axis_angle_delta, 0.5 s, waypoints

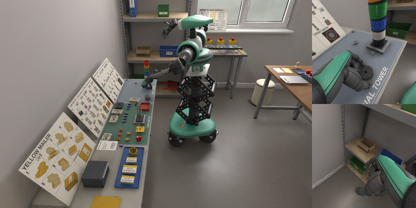R 480 -401 321, 30 24 -92, 62 -78 0, 43, tips 15 7 124, 15 86 125, 6 44 74, -10 40 66, -21 39 60. L 401 285 15, -12 -37 -92, -96 29 0, 32, tips 15 -14 124, 15 -78 125, 7 -44 73, -10 -40 65, -21 -39 59. Base. Camera -272 1862 942, 30 -78 -55, -94 -35 -1

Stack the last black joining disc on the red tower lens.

right position: 0.0 0.0 0.0; rotation: 0.04 0.01 -1.00 0.1; gripper: 4.2; thumb: 0.0 0.0 0.0; index: 0.0 0.0 0.0; middle: 0.0 0.0 0.0; ring: 0.0 0.0 0.0; little: 0.0 0.0 0.0
left position: 0.0 0.0 -0.1; rotation: -0.07 1.00 -0.07 0.1; gripper: 1.5; thumb: 0.0 -0.5 -0.1; index: 0.0 0.4 -0.1; middle: 0.0 0.0 -0.4; ring: 0.0 -0.1 -0.4; little: 0.0 -0.1 -0.3
